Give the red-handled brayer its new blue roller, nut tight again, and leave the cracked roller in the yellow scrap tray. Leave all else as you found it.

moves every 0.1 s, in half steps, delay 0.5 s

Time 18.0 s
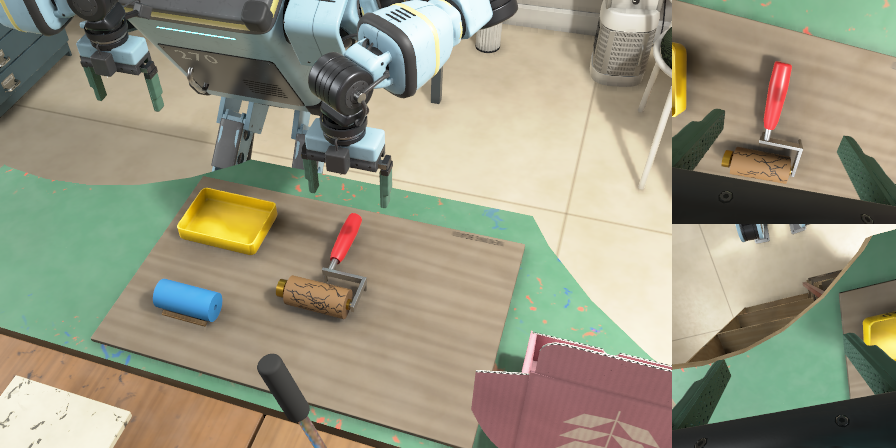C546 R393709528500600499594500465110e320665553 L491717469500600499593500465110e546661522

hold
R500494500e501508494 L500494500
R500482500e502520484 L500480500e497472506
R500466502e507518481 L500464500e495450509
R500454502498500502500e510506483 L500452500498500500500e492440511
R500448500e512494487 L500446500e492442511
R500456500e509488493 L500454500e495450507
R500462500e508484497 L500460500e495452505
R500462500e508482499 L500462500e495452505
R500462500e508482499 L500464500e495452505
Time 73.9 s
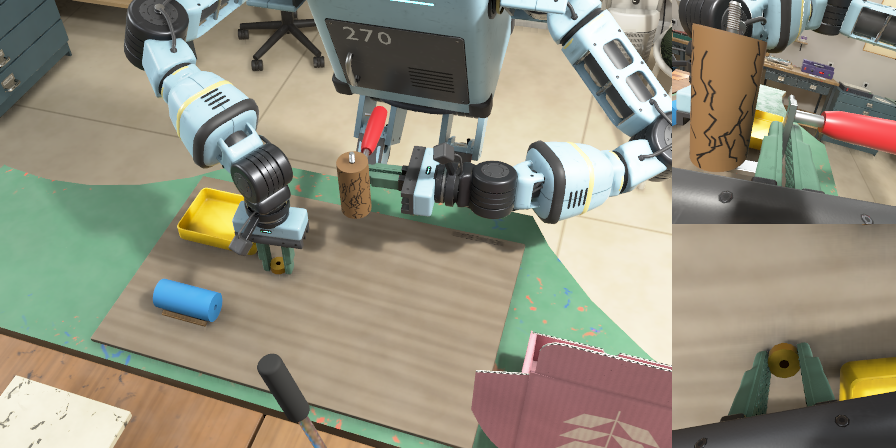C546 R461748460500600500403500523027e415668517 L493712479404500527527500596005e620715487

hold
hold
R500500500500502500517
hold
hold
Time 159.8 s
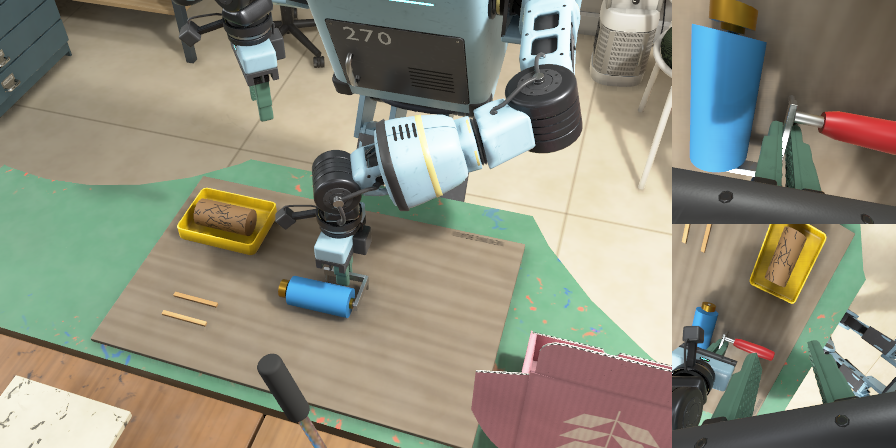C546 R459685487499600500469500595046e404631541 L487745450500600499533501594005e561672462

L502498500
L502490500
L500480500
L502462500
L508444503500500500520e512464500
L519432509e524452499
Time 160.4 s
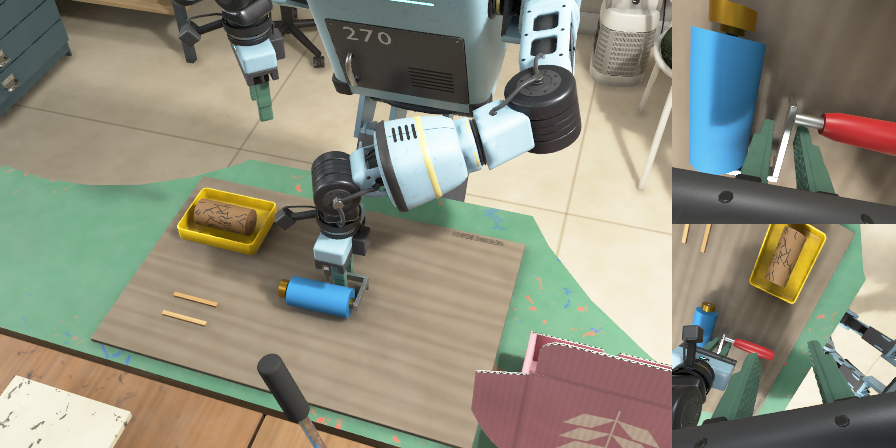C546 R459685487499600500469500595046e404631541 L486745450500600500533500594020e560673462

L532428514
L544430520
L547436522
L538454519
L525470511
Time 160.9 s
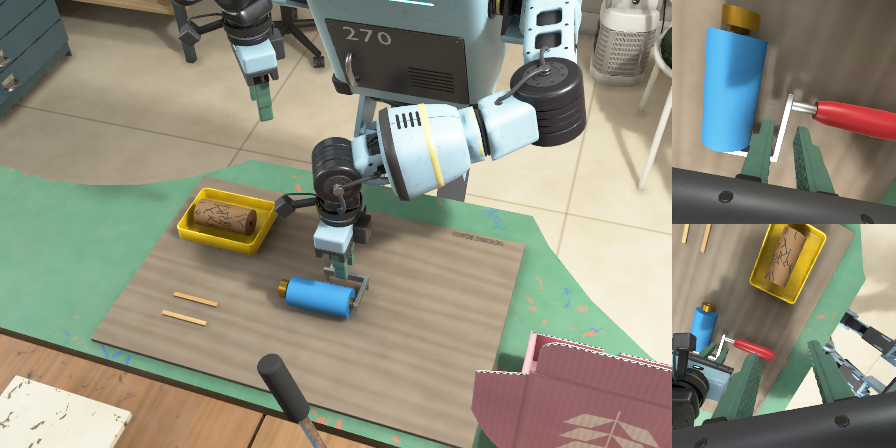C546 R459685487499600500469500595046e404631541 L487737450500600500533500594020e562668462

L511486506
hold
L500500500
hold
hold
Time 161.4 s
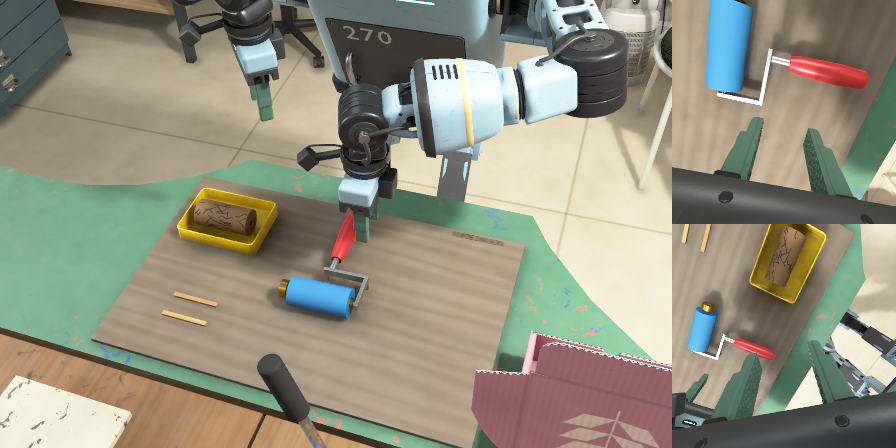C546 R460685487499600500469500595046e404631541 L498720455499600499533501594040e575658462

hold
hold
hold
hold
hold
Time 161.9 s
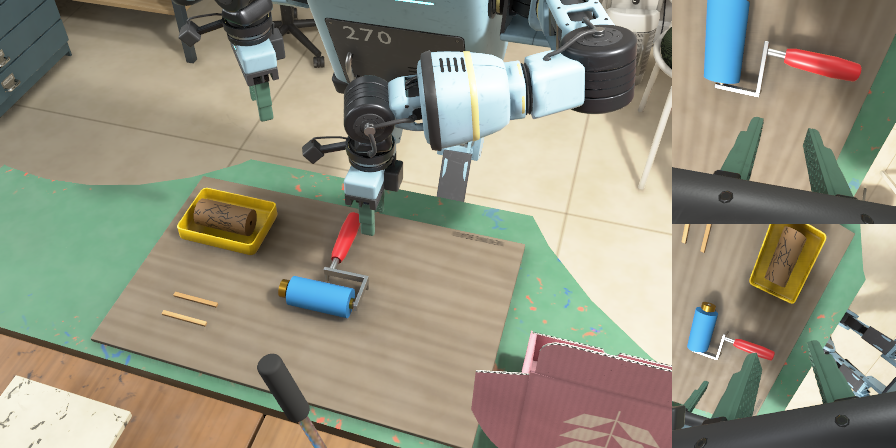C546 R459685487499600500469500595046e404631541 L499718456500600500533500594040e576657462

hold
hold
hold
hold
hold
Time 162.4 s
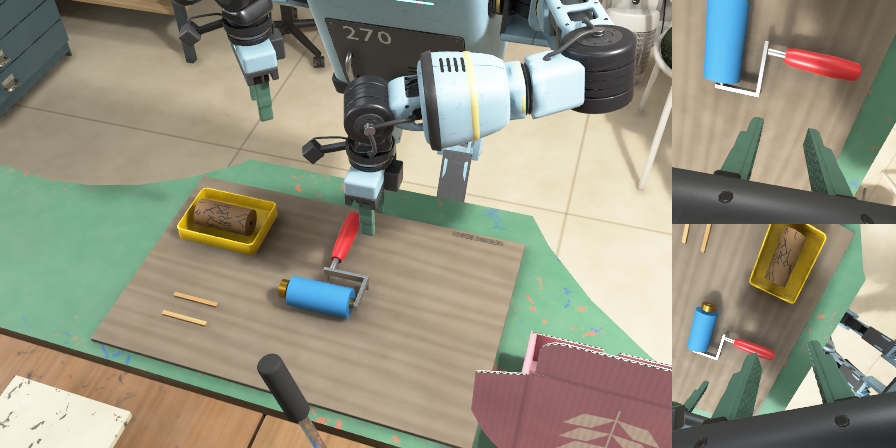C546 R459685487499600500469500595046e404631541 L499718456500600500533500594040e576657462

done
